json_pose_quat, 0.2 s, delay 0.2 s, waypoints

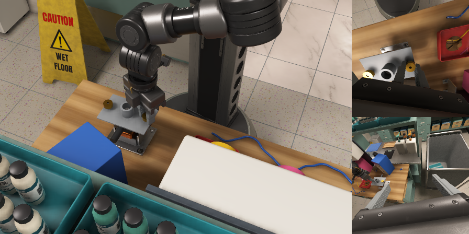R 443 -373 428, 74 34 -58, 42 -91 -1, 110. L 512 111 125, 0 1 -100, 31 95 1, 23. Camera 1029 536 972, -51 -33 -79, -54 84 -1
{"right": {"position": [0.443, -0.373, 0.428], "rotation": [0.101, -0.869, -0.188, -0.446], "gripper": 0.110}, "left": {"position": [0.512, 0.111, 0.125], "rotation": [0.000, 0.156, 0.988, 0.003], "gripper": 0.023}}

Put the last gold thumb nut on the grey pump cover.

{"right": {"position": [0.442, -0.373, 0.428]}, "left": {"position": [0.513, 0.111, 0.125], "rotation": [0.001, 0.156, 0.988, 0.004], "gripper": 0.013}}
